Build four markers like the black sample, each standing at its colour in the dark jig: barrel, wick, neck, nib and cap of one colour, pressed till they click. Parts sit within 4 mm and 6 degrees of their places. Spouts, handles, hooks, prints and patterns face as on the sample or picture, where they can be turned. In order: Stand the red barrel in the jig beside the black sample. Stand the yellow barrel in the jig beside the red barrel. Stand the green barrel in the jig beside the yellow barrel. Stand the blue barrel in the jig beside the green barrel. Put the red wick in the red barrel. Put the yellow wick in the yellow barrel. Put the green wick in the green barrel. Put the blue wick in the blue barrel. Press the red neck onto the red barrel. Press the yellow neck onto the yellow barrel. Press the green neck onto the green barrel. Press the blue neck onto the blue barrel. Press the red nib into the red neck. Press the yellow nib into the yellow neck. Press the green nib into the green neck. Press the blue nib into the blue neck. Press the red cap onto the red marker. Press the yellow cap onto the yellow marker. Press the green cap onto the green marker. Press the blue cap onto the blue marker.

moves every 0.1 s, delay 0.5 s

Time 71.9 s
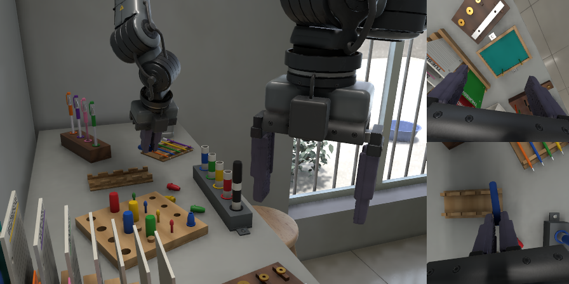C520 R464588484481593532586500550012e455463505 L527555350500600500590500457094e603499400

R517489501486493489500
R518490501487493488500
R518490501488493488500
R517490501488493488500
R517491501488492487500
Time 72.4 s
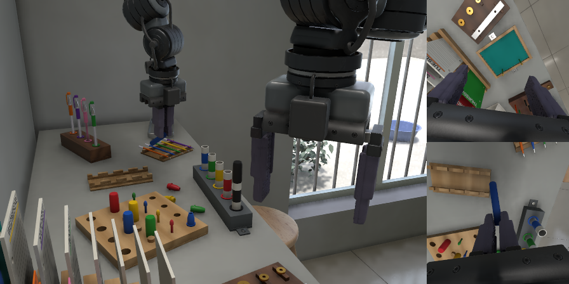C520 R473580484497600505578499563012e448444510 L527555350500600500590500457094e603499400

R518492501489492487500
R517492501489493487500
R516493501489493486500
R515494501490492486500
R514495501491492486500
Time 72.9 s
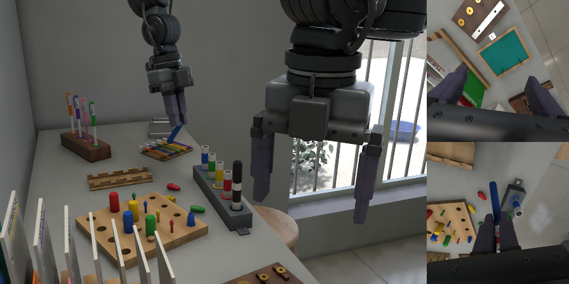C520 R482575484517597484569500572012e446436510 L527555350500600500590500457094e603499400

R513496501491493486500
R509499500492493487500
R507501500494494488500
R504502500495495490500
R502503500496496493500
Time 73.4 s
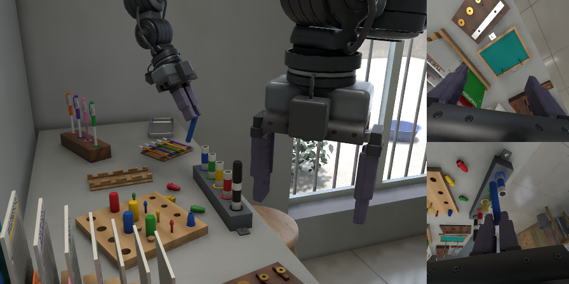C520 R492570485546583468557500582012e446437511 L527555350500600500590500457094e603499400

R501502500498497496500
hold
hold
hold
R500501500
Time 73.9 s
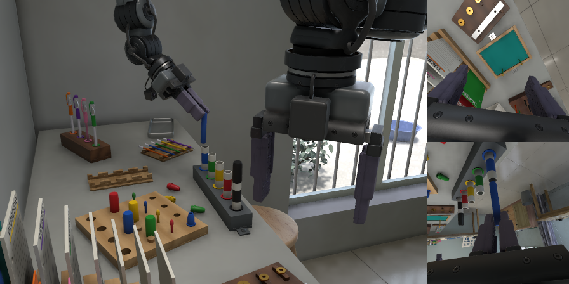C520 R496570485566566465547500588012e449444512 L527555350500600500590500457094e603499400

R500503500
R500506500
R500510500
R500515500
R500520500
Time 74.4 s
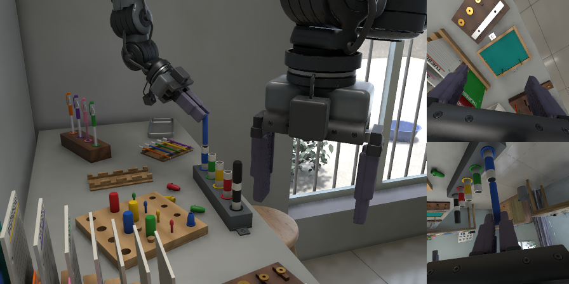C520 R497570485571561465544500590012e450447511 L527555350500600500590500457094e603499400

R500523499
R500523500
R500519500
R500514500
R500508500
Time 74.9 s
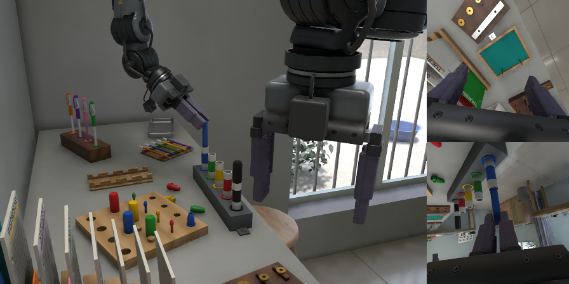C520 R497575485571561465544500590012e451451512 L527555350500600500590500457094e603499400

hold
hold
hold
R500500500500500500513
hold
